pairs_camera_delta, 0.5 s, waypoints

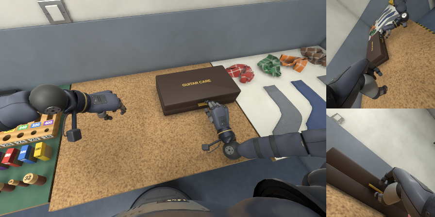R 208 -9 686, -19 -42 89, -11 -89 -45, 13, tips 15 28 125, 15 69 126, 6 44 74, -10 40 66, -22 39 60. L -177 25 538, -3 40 92, -89 41 -20, 18, tips 15 -24 124, 15 -70 125, 6 -44 74, -10 -40 66, -22 -39 59. Base. Head -8 55. Camera 626, 0 -57 -82

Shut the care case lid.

R: position x=+3 y=-13 z=-33 rotation rx=-16.6 ry=+3.2 rz=-2.0 grip=-1 thumb thumb_x=+0 thumb_y=+0 thumb_z=+0 index index_x=+0 index_y=-2 index_z=+0 middle middle_x=+0 middle_y=+0 middle_z=+0 ring ring_x=+0 ring_y=+0 ring_z=+0 little little_x=+0 little_y=+0 little_z=+0 | L: position x=+0 y=+0 z=+0 grip=+1 thumb thumb_x=+0 thumb_y=+0 thumb_z=+0 index index_x=+0 index_y=+1 index_z=+0 middle middle_x=+0 middle_y=+0 middle_z=+0 ring ring_x=+0 ring_y=+0 ring_z=+0 little little_x=+0 little_y=+0 little_z=-1 | base forward=+0 left=+0 turn_left=+0.0 | head pan=-0.2 tilt=+0.0
